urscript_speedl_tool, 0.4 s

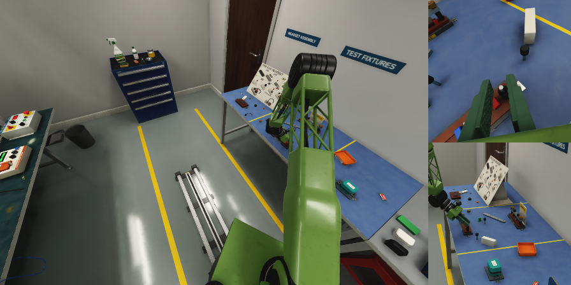R 584 828 720, 78 62 -2, -2 -1 -100, 22. Base. Camera 892, 0 76 65, 100 0 0

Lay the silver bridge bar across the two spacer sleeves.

speedl(in_tool([0.078, -0.070, -0.029, 0.51, -0.52, -0.53]), a=5)
rq_move(164)
set_base([0.000, 0.000, 0.000])
